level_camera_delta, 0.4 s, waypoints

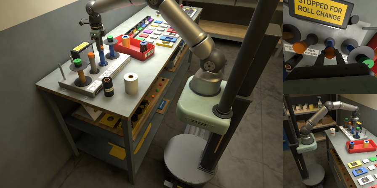R -258 521 1014, 0 100 0, 13 0 99, 34. Base. Camera 1546, -1 67 74, 100 1 0

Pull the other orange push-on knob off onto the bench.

R500497500500499500518 B500500500
